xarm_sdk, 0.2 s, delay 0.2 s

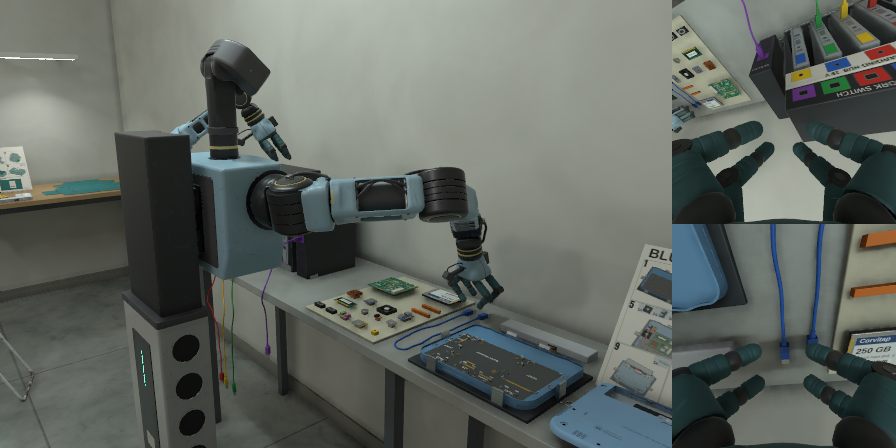R 583 -290 810, 24 -3 -97, 12 99 0, 39, tips 19 -28 115, 19 27 115, -19 28 115, -19 -27 115. L 413 335 1136, 50 -18 -85, 34 94 0, 37, tips 19 26 111, 19 -26 111, -19 -19 131, -19 18 131. Base. Camera -467 -1038 1324, 60 76 -24, 78 -62 -1
right.set_servo_cartesian([582.6, -290.2, 810.0, -179.8, 13.9, 173.3])
right.set_gripper_position(297)
right.move_thumb(18.5, -27.8, 115.1)
right.move_index(18.6, 27.4, 114.8)
right.move_middle(-18.6, 27.6, 115.0)
right.move_ring(-18.6, -27.5, 114.9)
left.set_servo_cartesian([413.0, 335.3, 1136.3, -179.9, 31.9, 160.0])
left.set_gripper_position(279)
left.move_thumb(18.6, 26.5, 111.2)
left.move_index(18.6, -26.3, 110.9)
left.move_middle(-18.6, -18.5, 130.8)
left.move_ring(-18.6, 18.0, 131.0)
base.move(0.0, 0.0, 0.0)

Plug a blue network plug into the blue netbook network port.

right.set_servo_cartesian([583.5, -288.6, 804.4, -179.7, 14.1, 173.7])
right.set_gripper_position(191)
right.move_thumb(18.6, -20.2, 109.8)
right.move_index(18.6, 16.6, 108.1)
right.move_middle(-18.6, 15.8, 108.3)
right.move_ring(-18.6, -16.2, 108.2)
left.set_servo_cartesian([412.9, 335.2, 1136.3, -179.8, 31.9, 160.0])
left.set_gripper_position(278)
left.move_thumb(18.6, 26.8, 111.5)
left.move_index(18.6, -26.2, 111.1)
left.move_middle(-18.6, -18.4, 130.9)
left.move_ring(-18.6, 17.9, 131.1)
